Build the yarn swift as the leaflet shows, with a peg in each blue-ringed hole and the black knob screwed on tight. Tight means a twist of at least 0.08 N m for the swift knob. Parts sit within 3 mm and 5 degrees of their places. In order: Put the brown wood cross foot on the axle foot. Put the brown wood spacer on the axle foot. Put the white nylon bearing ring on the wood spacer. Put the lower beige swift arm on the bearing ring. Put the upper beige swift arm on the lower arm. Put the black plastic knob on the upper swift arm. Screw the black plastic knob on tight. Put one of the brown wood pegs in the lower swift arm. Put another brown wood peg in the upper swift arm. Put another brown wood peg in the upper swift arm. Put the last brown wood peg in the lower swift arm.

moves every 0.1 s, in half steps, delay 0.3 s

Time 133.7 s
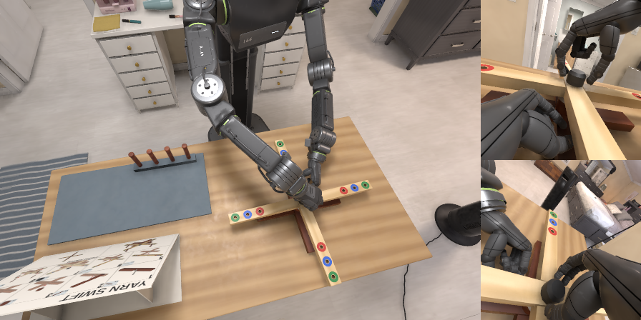C561 R553668309499600500599501484034t512516604i520563605m505563605r492534554l482532549e481614366 L553685325427557462454500589005t513473604i513448605m505463562r492466555l482467550e583652437

R498498506499524502500t500499500i501500500m500495500 Lt494500500
R496500505499548502500t501511498i500495499m500495498e401508479
R498500506500564500500t503525492i499489497m500490496r500500498l501501498
R499500508501576498500t505535485i497482494m500486493
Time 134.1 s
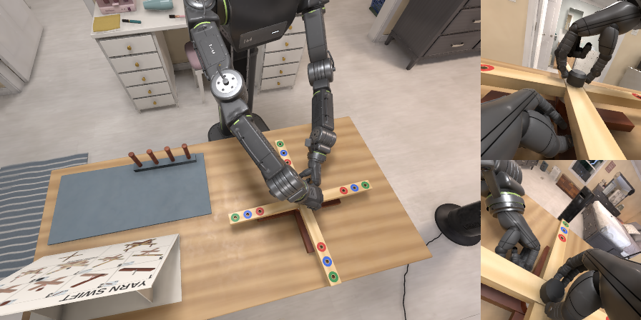C561 R553668309500600500600500501028t512518604i520559605m505559605r492534555l482532550e495613369 L553684325427557462454500589005t513473605i513449606m505463562r492466555l482467550e583652437

R501500509499594497500i497482494r500500497
R502500507499612497500t507533486i497480494m499486495l500500498
R504500508499628496500t507530488i498481494m499487495r500500498 Li499500500
R504500506499640496500t508527490i498484495m499490496r500500498l500500498
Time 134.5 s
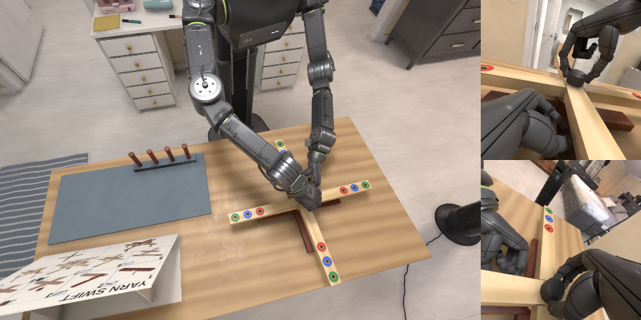C561 R553668309498600500594502467021t510523603i520558605m506554604r492534553l482533548e480613366 L553684325427557462454500589004t513473605i513449606m505463562r492466555l482467550e583652437

R507500505497646497500t508522492i498487496m500493497r500500498
R508500503496646499500t507515496i498491498m500495498
R508498503496610501500t503506499i500496499m500498499r500501500
R506498502496560501500t500501500i501500500m501500500r500500501l500500501
